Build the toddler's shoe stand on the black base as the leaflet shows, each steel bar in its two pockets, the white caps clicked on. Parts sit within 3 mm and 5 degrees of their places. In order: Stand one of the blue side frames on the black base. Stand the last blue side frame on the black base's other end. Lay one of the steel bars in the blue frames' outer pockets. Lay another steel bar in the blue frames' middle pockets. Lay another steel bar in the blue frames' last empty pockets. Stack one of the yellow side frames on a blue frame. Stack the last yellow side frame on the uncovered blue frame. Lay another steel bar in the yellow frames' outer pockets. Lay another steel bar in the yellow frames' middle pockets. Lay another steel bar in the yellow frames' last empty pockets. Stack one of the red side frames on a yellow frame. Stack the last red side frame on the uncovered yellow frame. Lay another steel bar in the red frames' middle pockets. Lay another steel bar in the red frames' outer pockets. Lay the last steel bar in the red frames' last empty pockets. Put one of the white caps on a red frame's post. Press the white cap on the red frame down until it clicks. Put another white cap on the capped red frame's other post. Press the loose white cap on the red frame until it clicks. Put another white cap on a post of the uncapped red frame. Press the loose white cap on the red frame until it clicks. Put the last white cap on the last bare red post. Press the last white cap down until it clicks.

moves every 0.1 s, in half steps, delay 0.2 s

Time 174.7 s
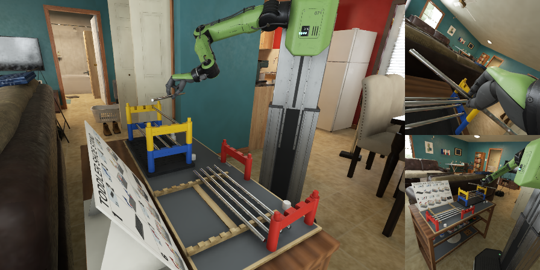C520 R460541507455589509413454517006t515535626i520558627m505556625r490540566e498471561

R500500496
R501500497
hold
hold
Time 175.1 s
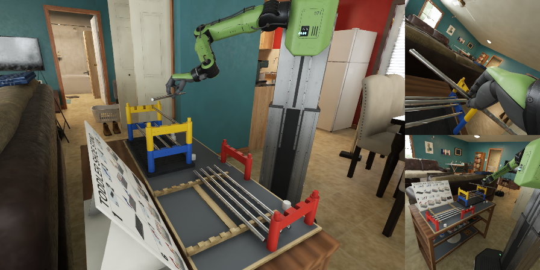C520 R460541507455589509413454516006t515535626i520558627m505556625r490540566e498470561

hold
hold
R497502491501494497500
R489506483505488496500
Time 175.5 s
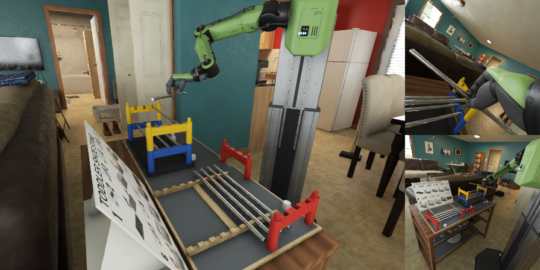C520 R460541507455589509413454517006t515535626i520558627m505556625r490540566e498471561

R483510472508480493500
R478514463507472491500
R474514458509468490500
R471514457509466490500
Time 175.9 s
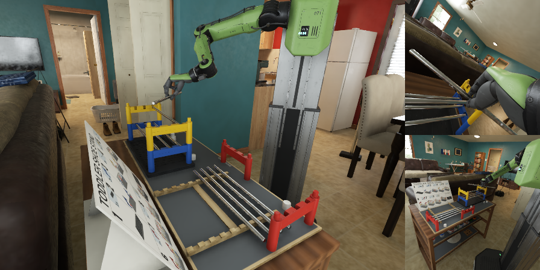C520 R458542503458590508410457506006t515535626i520558627m505556625r490540566e498470561

R471512455510464492500
R470510454508464493500
R472510453504464492500
R473510455499464492500
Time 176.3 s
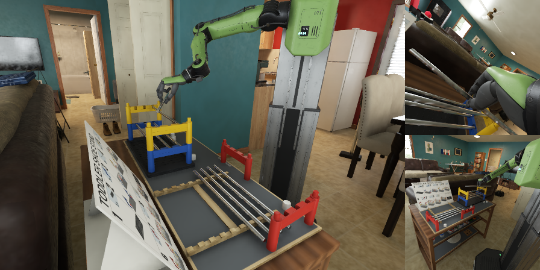C520 R452545494462592504409463481006t515535626i520558627m505556625r490540566e497468559

R478514457498464490500
R484518463496464489500
R490520472497468491500
R491516482498474494500
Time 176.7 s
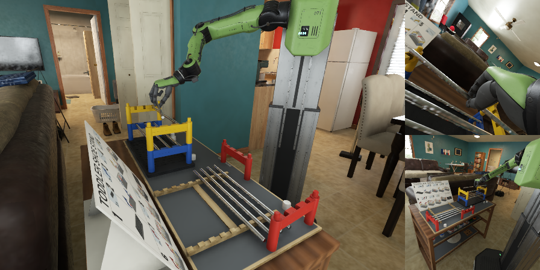C520 R447549485468595495414469458006t515535626i520558627m505556625r490540566e496468558

R496512489497484499500
R497506492498490501500
hold
hold
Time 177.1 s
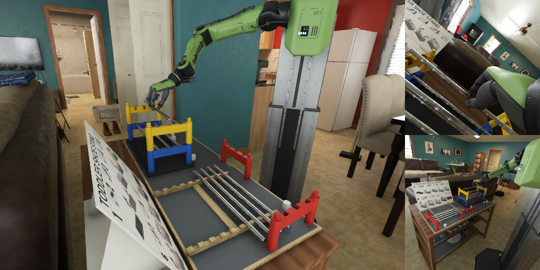C520 R446552482473596489421471446006t515535626i520558627m505556625r490540566e497471559

hold
R498504501501498502500
R496508501504498505500
R497514503
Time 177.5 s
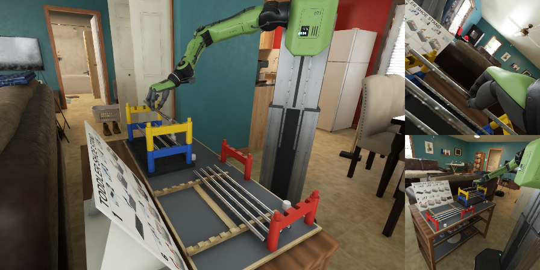C520 R445552481473596489422471445006t515535626i520558627m505556625r490540566e498473559

R498516501
R500518500501500502500
R501514497
R502510495
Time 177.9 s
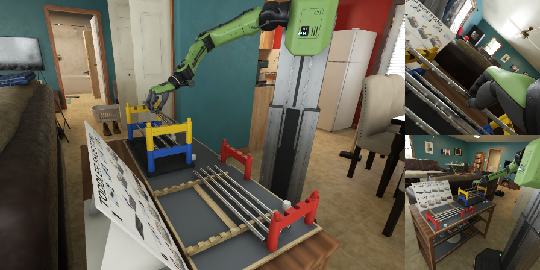C520 R445555482470595490423470443006t515535626i520558627m505556625r490540566e501481561

R504506492498500501500
R504506494497500499500
R501508497
R500512500497500497500
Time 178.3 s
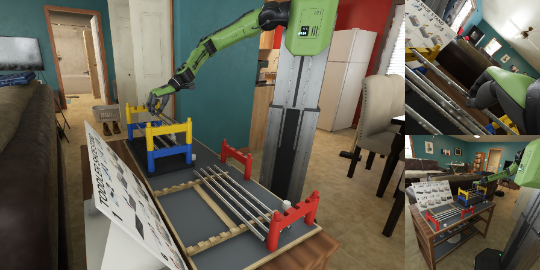C520 R445557481470595490423470444006t515535626i520558627m505556625r490540566e503485561

R499514503494500496500
hold
hold
hold
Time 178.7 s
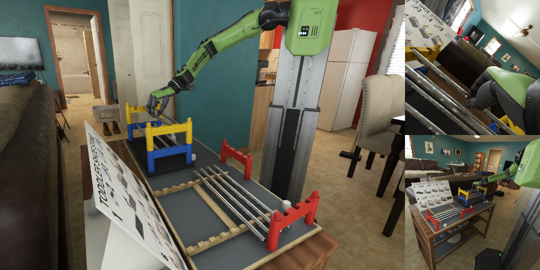C520 R445560481472595487423470444006t515535626i520558627m505556625r490540566e505487561

Rt499503499i500494498m499500500
Rt500501499i500498499
Rt500499500i500501500m500501500
Rt500499500i499503500m501502500
